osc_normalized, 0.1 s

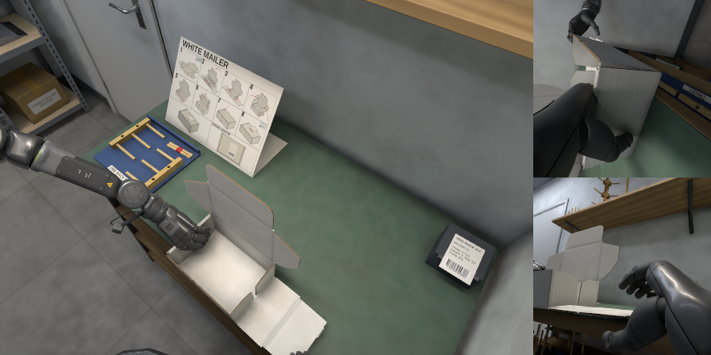R 437 -348 24, 46 84 -28, 51 0 86, 65, tips 15 7 125, 21 86 125, 4 87 125, -12 87 122, -27 89 109. L 530 35 31, 54 -15 -83, 30 95 3, 4, tips 15 -37 123, 20 -58 125, 5 -54 126, -12 -52 120, -28 -52 109. Base. Camera 332 -366 862, 46 38 -81, 64 -77 0

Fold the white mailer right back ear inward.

[0.000, 0.000, 0.000, 0.000, 0.000, 0.000, -0.36, 0.000, 0.000, 0.000, 0.000, 0.000, 0.000, 0.000, 0.000, 0.000, 0.000, 0.000, 0.000, 0.000, 0.000, 0.000, 0.000, 0.000, 0.000, 0.000, 0.000, 0.000, 0.99, 0.000, 0.000, 0.000, 0.000, 0.000, 0.000, 0.000, 0.000, 0.000, 0.000, 0.000, 0.000, 0.000, 0.000, 0.000, 0.000, 0.000, 0.000]
